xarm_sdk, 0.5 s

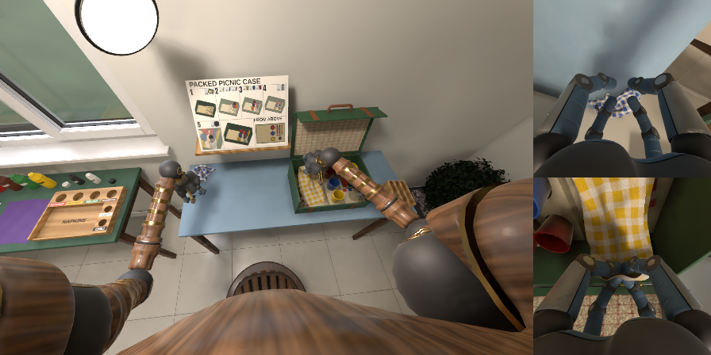R 689 -338 166, 49 1 -87, 62 69 36, 6, tips 0 -14 173, 10 -3 172, -3 11 171, -10 0 171. L 616 321 136, 18 -1 -98, -92 37 -17, 36, tips 0 28 179, 28 0 179, 0 -28 179, -28 0 179. Base. Camera 105 -10 1006, 53 -7 -84, -13 -99 0
right.set_servo_cartesian([688.5, -338.5, 165.6, 157.4, 19.3, 130.1])
right.set_gripper_position(25)
right.move_thumb(0.0, -14.2, 173.2)
right.move_index(10.2, -2.9, 171.5)
right.move_middle(-2.5, 11.1, 171.5)
right.move_ring(-9.6, 0.3, 171.0)
left.set_servo_cartesian([615.7, 321.3, 136.1, -170.4, 3.1, -111.2])
left.set_gripper_position(157)
left.move_thumb(0.0, 27.8, 179.0)
left.move_index(27.6, 0.3, 178.8)
left.move_middle(-0.1, -27.9, 179.1)
left.move_ring(-27.8, 0.3, 178.9)
base.move(0.0, 0.0, 0.0)

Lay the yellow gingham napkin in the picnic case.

right.set_servo_cartesian([664.0, -337.3, 144.7, 159.1, 13.6, 131.7])
right.set_gripper_position(0)
right.move_thumb(0.0, 4.3, 160.1)
right.move_index(-16.6, 0.0, 150.5)
right.move_middle(-0.5, -16.0, 150.4)
right.move_ring(16.3, 0.1, 151.6)
left.set_servo_cartesian([615.7, 321.3, 135.9, -170.3, 3.1, -111.2])
left.set_gripper_position(158)
left.move_thumb(0.0, 27.9, 178.9)
left.move_index(26.8, 0.2, 179.2)
left.move_middle(-0.1, -28.0, 179.0)
left.move_ring(-27.9, 0.3, 178.9)
base.move(-0.1, 0.1, 0.0)
